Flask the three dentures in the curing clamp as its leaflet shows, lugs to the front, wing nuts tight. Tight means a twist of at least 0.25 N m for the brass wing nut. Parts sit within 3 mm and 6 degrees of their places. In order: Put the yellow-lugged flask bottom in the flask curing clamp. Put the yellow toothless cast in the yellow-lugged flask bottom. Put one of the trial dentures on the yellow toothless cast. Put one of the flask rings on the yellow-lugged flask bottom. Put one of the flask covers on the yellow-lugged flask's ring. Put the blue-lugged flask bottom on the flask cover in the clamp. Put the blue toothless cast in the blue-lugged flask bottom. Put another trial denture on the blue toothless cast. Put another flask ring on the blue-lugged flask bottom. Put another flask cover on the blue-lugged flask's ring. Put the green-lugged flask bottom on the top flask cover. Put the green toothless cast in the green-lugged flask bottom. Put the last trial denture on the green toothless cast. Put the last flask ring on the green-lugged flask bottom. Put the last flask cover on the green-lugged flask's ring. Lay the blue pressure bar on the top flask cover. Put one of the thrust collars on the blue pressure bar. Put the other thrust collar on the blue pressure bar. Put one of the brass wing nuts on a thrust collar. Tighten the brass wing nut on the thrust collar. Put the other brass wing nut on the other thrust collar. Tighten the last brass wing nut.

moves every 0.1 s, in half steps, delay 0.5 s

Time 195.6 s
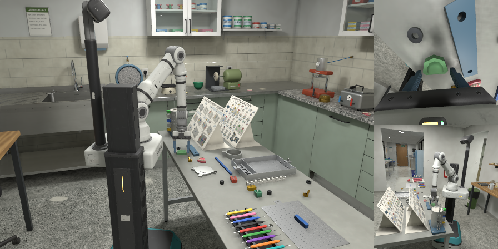C518 R496674660498594466600500493070e487527671

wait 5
R500476500
R500450500502498501500
R497428509504488501500
R492418523506472502500
R481416553510454502500
R470418581512442502500
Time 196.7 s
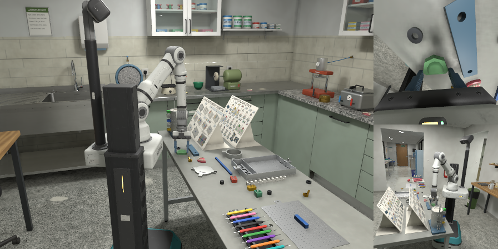C518 R496674660498594466600500493064e487527671

R465426600510438502500
R464434608511436500500
R467442613509436499500
R466446615506438496500
R468450620504438495500
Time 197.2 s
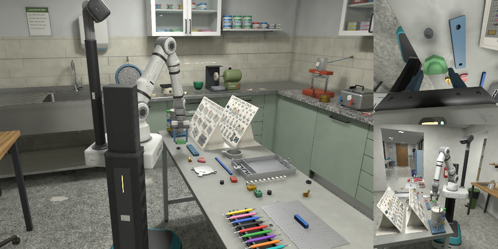C518 R494656666503596471599501513064e472512661

R471454624503438492500
R476458623502438490500
R478460624500440489500
R483462626498442489500
R491466629499444487500
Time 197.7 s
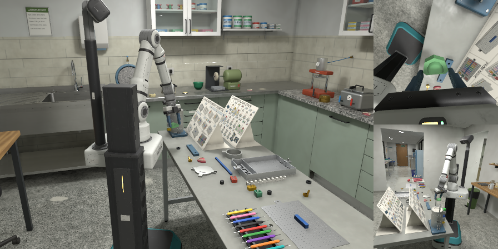C518 R484639694518597484575497566064e453504657

R501470629497444486500
R514476623495446483500
R533488606495454483500
R546498583495460485500
R545506551495472490500
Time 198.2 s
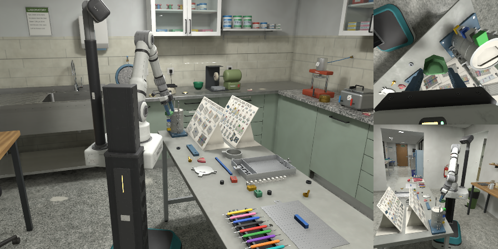C518 R477627727531595498527493596064e445507664

R535508521498484493500
R521508506500492496500
R512504502501494498500
hold
R501500498500500500500
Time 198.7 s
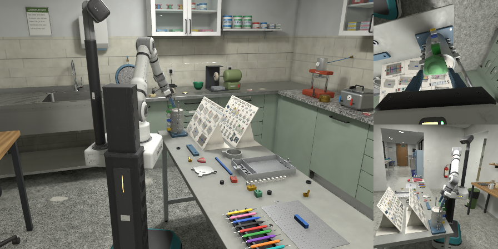C518 R482622757542590510481498598064e445515677

hold
hold
hold
hold
hold
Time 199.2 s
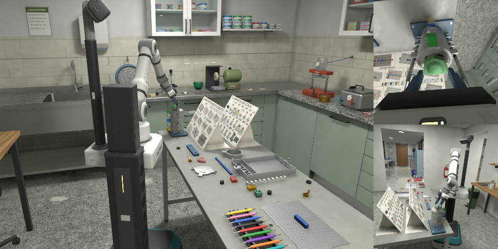C518 R488624761544589513472500596064e447517680

R512510502
R521520506
R518520504499500502500
R506512502
R498508499
R498508499
R496506499
R495502496
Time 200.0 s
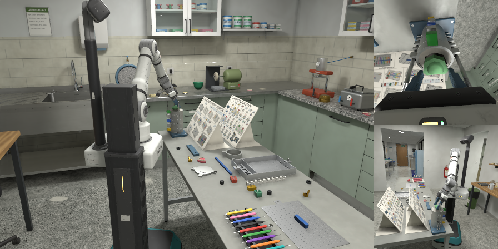C518 R490626761544589513472500596064e449518681

R497504497498500506500
R502506501496500511500
R504508501496500516500
R504506501496500516500
hold
